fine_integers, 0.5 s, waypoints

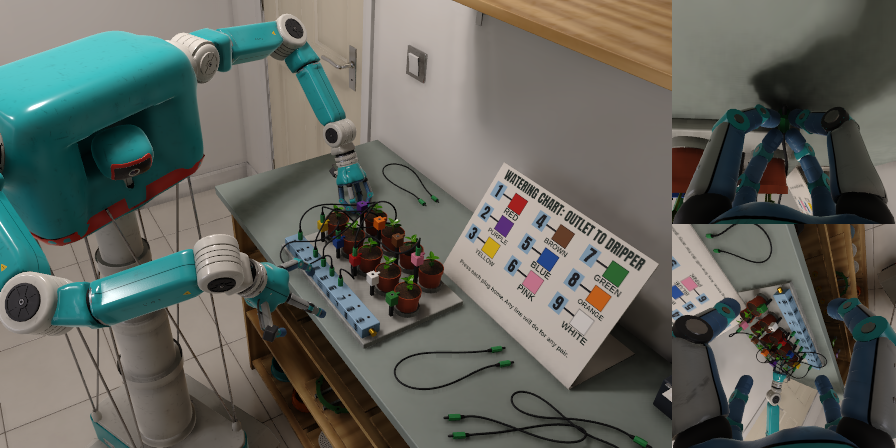R 564 -38 247, 13 63 -76, -99 6 -12, 100, tips 0 -57 124, 57 0 123, 0 57 123, -57 0 123. L 321 534 23, 44 -18 -88, -32 88 -34, 12, tips 0 15 122, 14 0 121, 0 -11 119, -11 0 120. Base. Camera 1094 -652 1003, -47 66 -59, 81 58 0
56421,-3777,24698,-17573,17896,5128,10013,0,-5697,12354,5657,0,12343,0,5655,12344,-5656,0,12344,32086,53382,2289,-5600,26506,-3869,1205,0,1483,12181,1374,0,12140,0,-1062,11941,-1071,0,12016,0,0,0

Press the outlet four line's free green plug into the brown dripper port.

56440,-3801,24640,-17519,17907,5120,10161,0,-5713,12352,5693,0,12339,0,5689,12340,-5691,0,12340,32062,54102,2489,-4881,26721,-3895,0,0,1001,11969,723,0,11886,0,-792,11856,-745,0,11907,-8,10,-5
